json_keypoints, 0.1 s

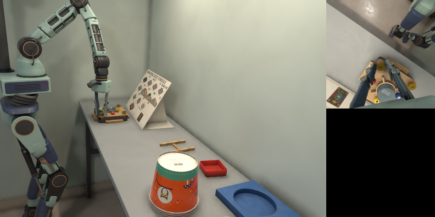R 332 -225 63, -1 -1 -100, -61 79 0, 36. Base. Camera -204 -1501 543, 58 76 -31, 81 -59 7
{"arm": {"points": [333.6, -223.8, 183.1, 349.6, -247.6, 63.2, 315.3, -202.8, 63.0]}, "base": [0.0, 0.0, 0.000]}

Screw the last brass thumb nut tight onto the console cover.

{"arm": {"points": [333.1, -223.7, 183.4, 354.9, -242.4, 63.5, 309.9, -208.4, 63.3]}, "base": [0.0, -0.1, 0.000]}
